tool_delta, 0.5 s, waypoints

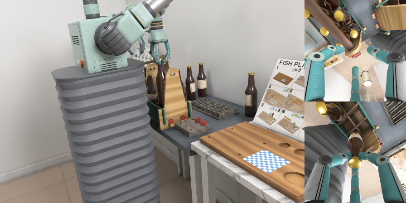R 16 203 1216, 0 100 0, 72 0 -70, 21, tips 0 -19 145, 15 9 145, -17 9 146. L -107 190 1568, 1 100 -2, 45 -3 -89, 63, tips 0 39 147, 34 -20 147, -34 -20 147. Base. Camera 538, -4 31 95, 99 11 0

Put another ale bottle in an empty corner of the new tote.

R500501567500500500486t500527484i467482474m535479472 L501500500499500500499t500501500i500499500m499500500 B500500500
